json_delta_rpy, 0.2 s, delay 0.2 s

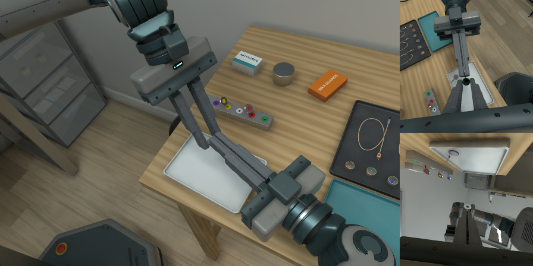R 581 10 148, -42 91 0, -91 -42 0, 2. L 567 39 134, 17 -38 -91, -91 -41 0, 21. Camera 538 -269 572, 3 59 -81, 96 -26 -15

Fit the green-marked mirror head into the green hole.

{"right": {"grip": 0.00}, "left": {"position": {"x": -0.5, "y": 0.1, "z": 0.6}, "grip": 0.24}}
